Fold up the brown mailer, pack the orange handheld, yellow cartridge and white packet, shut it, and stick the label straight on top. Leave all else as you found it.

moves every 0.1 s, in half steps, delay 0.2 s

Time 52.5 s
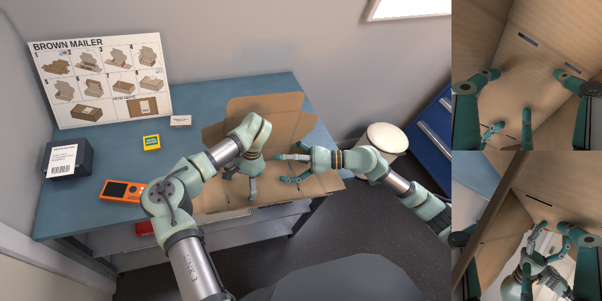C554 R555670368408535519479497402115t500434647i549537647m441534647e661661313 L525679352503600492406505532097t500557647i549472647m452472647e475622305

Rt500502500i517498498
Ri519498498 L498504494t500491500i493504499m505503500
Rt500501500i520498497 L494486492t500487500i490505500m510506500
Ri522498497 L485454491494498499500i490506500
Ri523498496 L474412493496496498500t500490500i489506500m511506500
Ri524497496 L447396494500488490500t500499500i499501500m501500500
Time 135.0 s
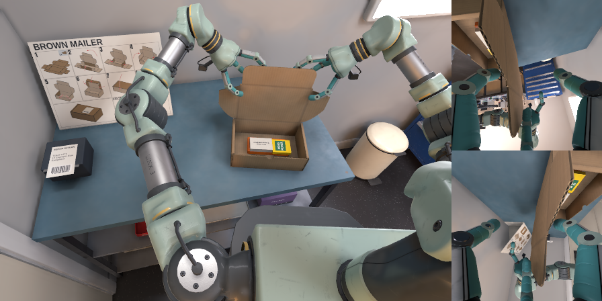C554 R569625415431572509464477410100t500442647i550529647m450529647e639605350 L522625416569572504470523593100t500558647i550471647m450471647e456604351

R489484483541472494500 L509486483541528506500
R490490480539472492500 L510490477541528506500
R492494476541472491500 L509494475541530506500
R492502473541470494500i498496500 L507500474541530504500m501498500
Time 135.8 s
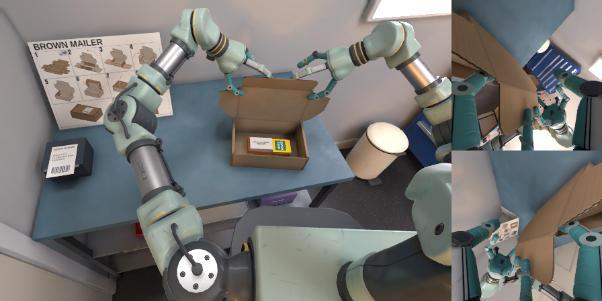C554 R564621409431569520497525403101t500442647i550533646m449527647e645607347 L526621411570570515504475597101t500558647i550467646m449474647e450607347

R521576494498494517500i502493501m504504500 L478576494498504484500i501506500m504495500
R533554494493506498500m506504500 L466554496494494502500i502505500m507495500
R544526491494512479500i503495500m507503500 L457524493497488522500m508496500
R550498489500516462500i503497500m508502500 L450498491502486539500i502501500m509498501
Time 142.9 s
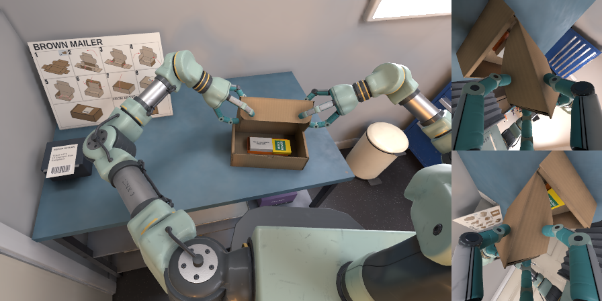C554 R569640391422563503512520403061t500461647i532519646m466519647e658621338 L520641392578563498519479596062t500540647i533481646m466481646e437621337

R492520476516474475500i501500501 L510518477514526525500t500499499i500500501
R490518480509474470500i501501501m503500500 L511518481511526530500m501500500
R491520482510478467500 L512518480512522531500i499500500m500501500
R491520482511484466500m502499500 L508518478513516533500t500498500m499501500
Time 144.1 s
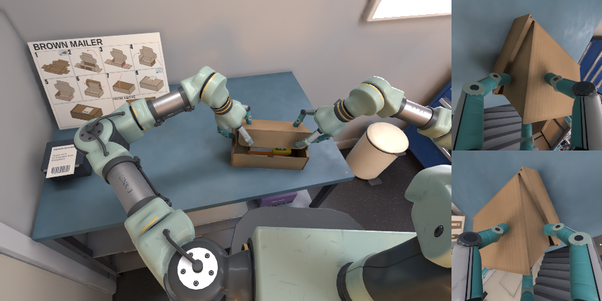C554 R569654380458589519537536414066t500457647i534519646m465522647e656612340 L520654382544589516543464583065t500542647i534481646m465479647e435614337

R504520489518506494500t500506499i494497499m507495499 L495524487515494506500
R503516490t500507499i492495498m509495498 L495518491511496504500t500496499i499500500
R502508493507502499500 L495510494507498502500t500494499i495503499m506504499
R502502496t500507499m509494498 Lt500493499i492504499m508505498
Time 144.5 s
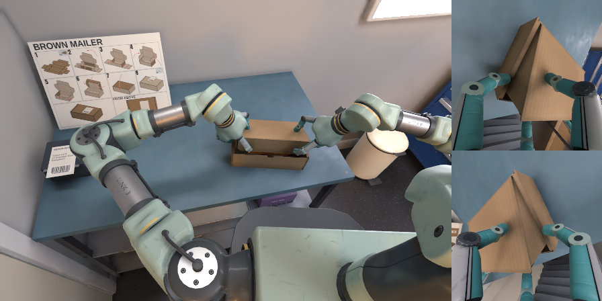C554 R570658379464588530536543417066t500457647i533519646m464522647e657612340 L519657380538588527541457580066t500542647i534480646m464479647e433615335

Ri498499500m507494499 L498502497
R502498499499500498500t500506499i500500501m505496499 Lt500494499i497502500m505503499
Rt500504499i502501501m502497500 Lt500496499i501500500m501501500
Rt500503500i503502501m501498500 Lt500497499i503498500m499500500
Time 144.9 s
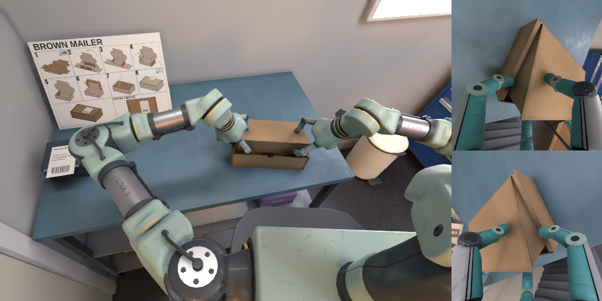C554 R570659378464587533535546418057t500459647i527515645m468521646e657613339 L519659380538587531541454579058t500541647i528483645m468481646e432616334

R503502495493500501500t500501500i501501500m501499500 L496502495493500501500t500498500i502499500
R507504489482498504500t500501500i499499500m501499500 L493506491482502499500t500499500i499500500m501500500
R506508485472496504500t500499500i499500500m500500499 L490510487472504499500t500501500i499500500m500500499
R506510485467494503500t500499500i501501500m499500500 L492512486466504499500t500501500i501499500m499500500
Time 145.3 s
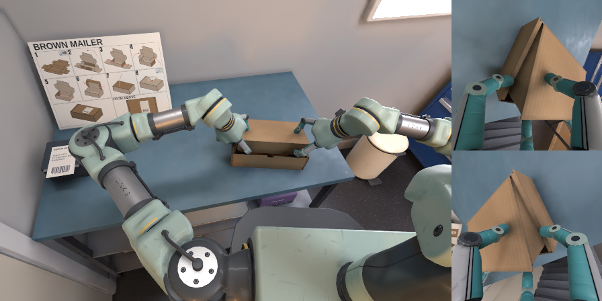C554 R570659378465588532536544417061t500458647i528516646m466522647e657613339 L518659379538588529541456580061t500543647i529483645m466480646e432616334

R503514485466494502500t500498500i504503500m498500500 L495516487464504500500t500502500i504497501m498500500
R502520486466496499500t500497500i510508501m496500500 L496520485464504503500t500502500i510491502m496499500
R500524484469496499500i515513502m496500499 L497524487467504503500t500502500i514487503m496498500
R499526486472498499500t500499499i516516503 L499526486471502502500i518484504
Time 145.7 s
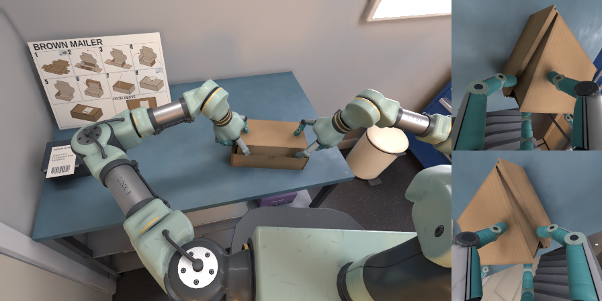C554 R571660376462591515537530412063t500453647i527511643m464523647e657613340 L517660377539591513544470585063t500547647i527490643m465479646e433615335

R498518491478498502500i507505501m499500500 L500526487476500501500t500499500i520477505m498499500
R498512494i501500500 L500526487t500497500i523473506
R498508494492500499500t500503500 Li525469506
Rt500504500m500499500 L500526487i528465506
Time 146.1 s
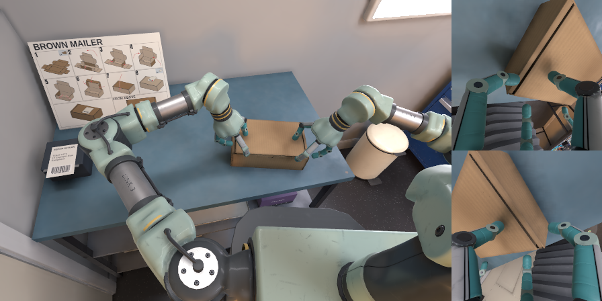C554 R571664374462593502538517409080t500449646i541524646m461523646e655615341 L517661377537593500545482587065t500548647i528495640m461477646e436615338

Rt500505500 Li531462505
Rt500506500 Li534459504
Li534458503
Rt500507500 Li535456502
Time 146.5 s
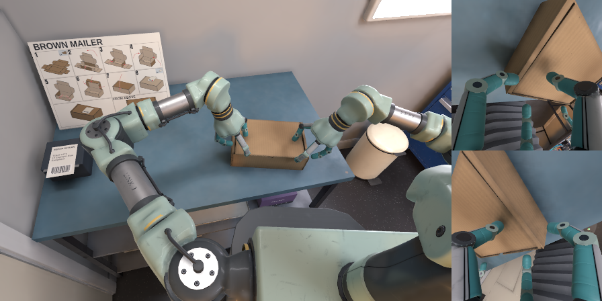C554 R571665374462593500538516409079t500449646i540523646m461523646e655615341 L517661377537593499546483587064t500546647i529494640m461477646e437614339

R498500497t500501501i504502501m495503500 L495528487t500496500i514472508m502502501
R500486497 L492512486t500488499i496490507m510506500
R506464498t500500501 L486488485t500488500i493493506m510506500
R516432510498506504500t500499500i502501500 L473450488t500488500i496492506m511506500
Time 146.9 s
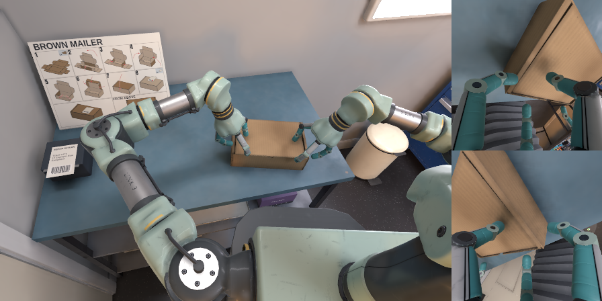C554 R571664374462593500538516409081t500450647i542524647m459524647e655615341 L517661377536593500546483587062t500543647i529494641m462478647e437614339

R525406526499514511500t500499500 L452412494t500488500i508490504m510506500
R533406553502528522500 L422398500t500488500i507495501m510506500
R536422576502540532500 L399408501t500498499i495503499m502501499
R538442594502548539500 L400432502t500497498i486508497m505503498
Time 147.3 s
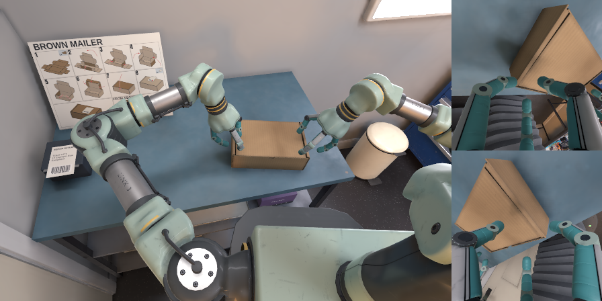C554 R573656376461592500535516408086t500449647i544525647m456525646e656611340 L513656375537593497545485588043t500529647i524486647m473484647e435611337

R536452604503552543500 L417452501t500497500i495503500m504502500
R537456606505554542500 L450472501t500497501i497502501m503502501
R536456604505554542500 Lt500498501m502501501
R536458604505554542500 Lt500498499i495503498m503502498
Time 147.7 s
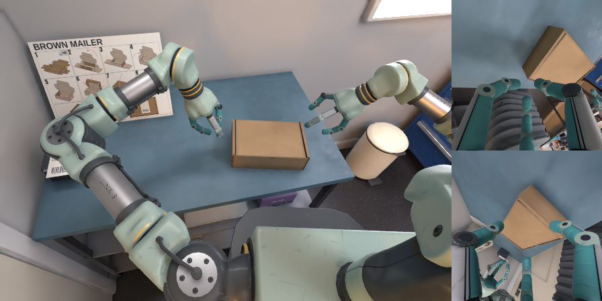C554 R579644392443581515503521402086t500449647i544525647m456525646e661612336 L496642376537593497545485588028t500522646i518489646m480489646e427603329

R535458600504552540500 Lt500499500i499500500m501501500
R528464585503544536500 L500498497
R519472564504534528500 Li502499501
R511482537502522516500
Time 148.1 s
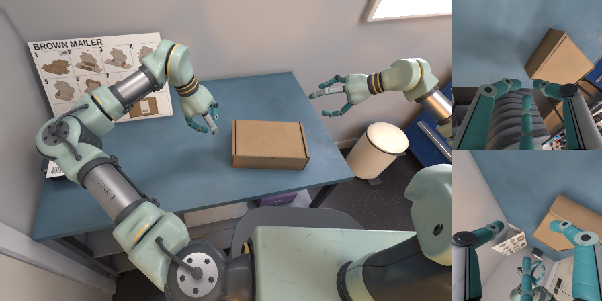C554 R585636411434566536469520407086t500449647i544525647m456525646e663618335 L494641376537593497545485588024t500520646i517490646m482490646e426602328

hold
R502494503
hold
hold
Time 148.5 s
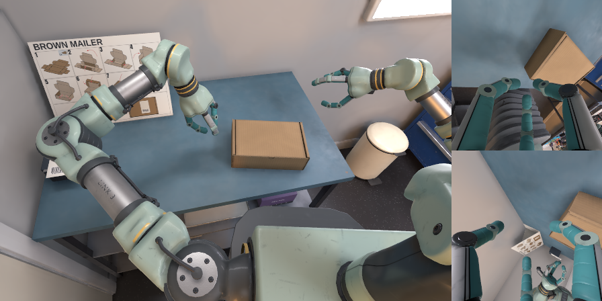C554 R587634418433559545456517412086t500449647i544525647m456525646e662620335 L494641376537593497545485588026t500521647i518490647m482490647e426602328

hold
hold
R499496496
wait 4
B495496506
B485487517
B473476530
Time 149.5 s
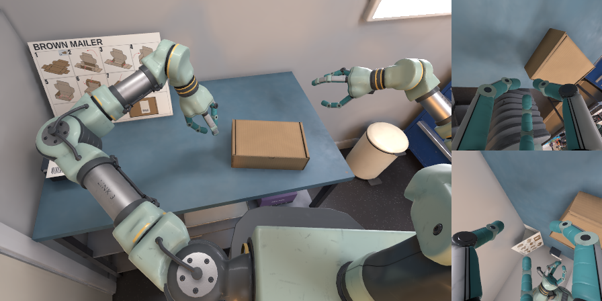C554 R587634418433559545456517412086t500449647i544525647m456525646e662620335 L494641376537593497545485588026t500521647i518490647m482490647e426602328

B463468540
B457462547
B454460550
B456461549
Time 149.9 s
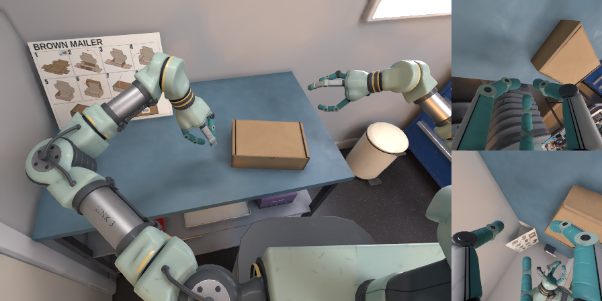C554 R582634411430559540463517409086t500449647i544525647m456525646e665620333 L493642362538593499538485591026t500521647i518490647m482490647e429602308

B461465544
B469472536
B480482524
B491492510
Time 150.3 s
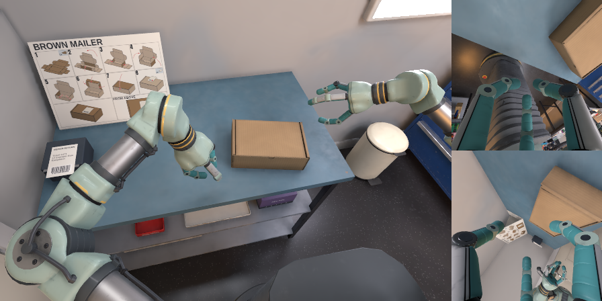C554 R578633395425559530475517405086t500449647i544525647m456525646e669620331 L496641335537593505525485596026t500521647i518490647m482490647e439603274

R493500501500500500500
hold
hold
hold
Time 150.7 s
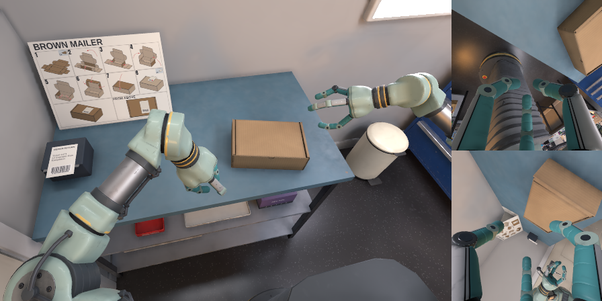C554 R577634391424559526480517404086t500449647i544525647m456525646e670620330 L498641328537593506521485597026t500521647i518490647m482490647e444603264

hold
hold
hold
hold
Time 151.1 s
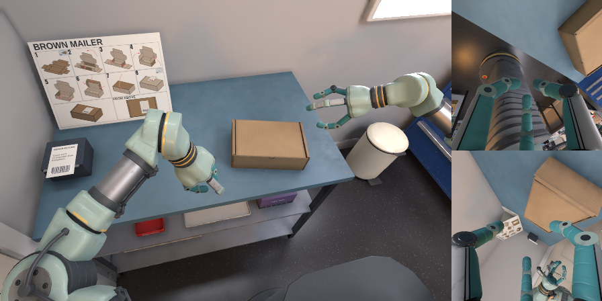C554 R576633391424559527480517404086t500449647i544525647m456525646e670620330 L497641328537593506521485597026t500521647i518490647m482490647e443602263

hold
hold
L502496496
hold
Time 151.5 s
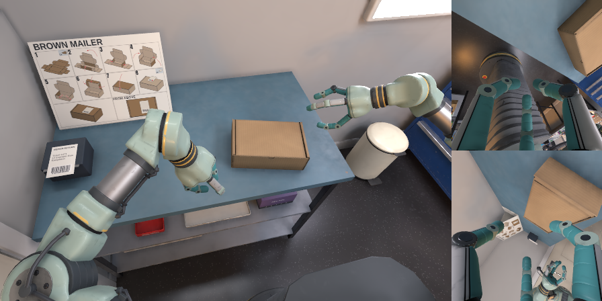C554 R576634391424559527479517404086t500449647i544525647m456525646e670620330 L497641328537593506521485597026t500521647i518490647m482490647e443602263

hold
L502498499502502499500
L504500502502504496500
L510500503505508491500
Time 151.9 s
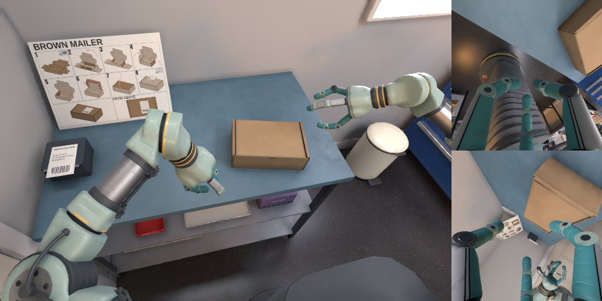C554 R576634391424559527480517404086t500449647i544525647m456525646e670620330 L497641328537593506521485597026t500521647i518490647m482490647e443602263

L515500506509510485500
Re494504502 L519498511514514479500e496516495
L522496516519518472500e495516491
L525492519525520467500e493522488
